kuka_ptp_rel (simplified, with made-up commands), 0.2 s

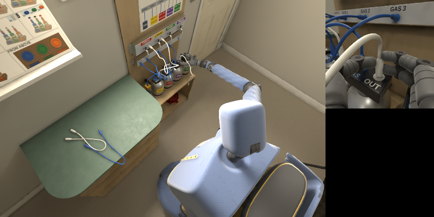R joints 16 62 -28 69 -4 44 149, 879 -672 804, 83 56 -1, 56 -83 0, 8, tips 0 -17 158, 15 11 160, -15 16 159. Torso joints 642. Base. Camera 146 279 1950, 33 -35 -88, -67 -74 5

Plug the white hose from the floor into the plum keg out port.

PTP_REL {A1 0.05, A2 -0.26, A3 -0.13, A4 -0.37, A5 -0.03, A6 0.21, A7 -0.24}
GRIP(0.0)
SET_index({index_x 0.0, index_y -1.3, index_z -0.1})
